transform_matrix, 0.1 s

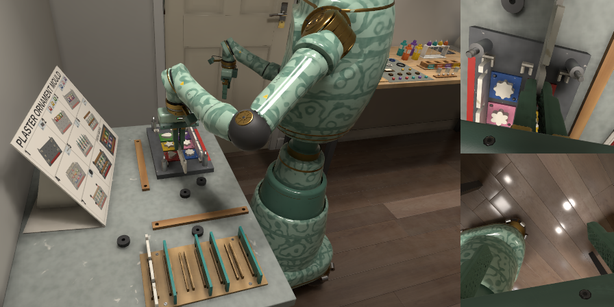R 356 -384 -9, 0 0 -100, 0 -100 0, 110. L 418 267 96, -1 0 -100, 90 43 -1, 5. Base. Camera 201 1098 679, 6 -82 -58, -99 -13 8
right matrix: 1.000 0.000 -0.001 0.356 0.000 -1.000 -0.001 -0.384 -0.001 0.001 -1.000 -0.009; gripper: 0.110
left matrix: -0.426 0.905 -0.009 0.418 0.905 0.426 -0.002 0.267 0.003 -0.009 -1.000 0.096; gripper: 0.005
base: 0.000 0.000 0.000

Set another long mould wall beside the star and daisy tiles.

right matrix: 1.000 0.000 0.000 0.355 0.000 -1.000 0.001 -0.384 0.000 -0.001 -1.000 -0.009
left matrix: -0.427 0.904 -0.006 0.434 0.904 0.427 -0.003 0.210 0.000 -0.006 -1.000 0.094; gripper: 0.000
